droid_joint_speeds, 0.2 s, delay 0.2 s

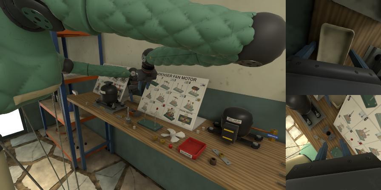R joints 53 74 -73 134 -116 56 11, 576 -272 205, 29 36 -89, 77 -63 0, 39. L joints 58 17 -78 78 -114 77 -41, 810 -81 27, -3 -17 -98, -99 15 0, 109. Torso joints 822. Base. Camera -228 -720 459, 83 47 -31, 49 -87 0

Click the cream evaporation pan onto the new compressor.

[0.00, 0.00, 0.00, 0.00, 0.00, 0.00, 0.00, 0.64, 0.00, 0.00, 0.00, 0.00, -0.01, 0.00, 0.01, 0.38, 0.000, 0.000, 0.000, 0.00]
